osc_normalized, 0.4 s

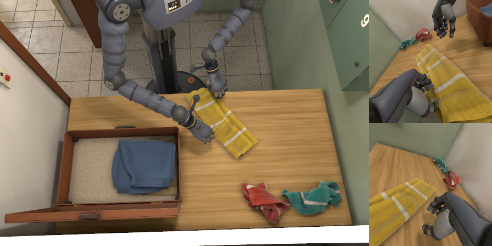R 482 -108 103, -8 19 -98, 93 38 0, 34, tips 15 22 124, 21 71 125, 4 71 125, -12 72 122, -28 74 109. L 324 52 64, 1 -10 -99, -100 3 -1, 35, tips 15 -22 124, 21 -71 126, 4 -72 125, -12 -72 121, -28 -74 109. Base. Camera 813 -416 1402, -30 18 -94, 55 83 -2

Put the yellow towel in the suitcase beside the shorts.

[0.000, 0.000, 0.000, 0.000, 0.000, 0.000, 0.30, 0.000, 0.000, 0.000, 0.000, 0.000, 0.000, 0.000, 0.000, 0.000, 0.000, 0.000, 0.000, 0.000, 0.000, 0.000, 0.287, 0.129, 0.106, -0.093, -0.026, -0.109, 0.27, 0.000, 0.000, 0.000, 0.000, 0.000, 0.000, 0.000, 0.000, 0.000, 0.000, 0.000, 0.000, 0.000, 0.000, 0.000, 0.000, 0.000, 0.000]
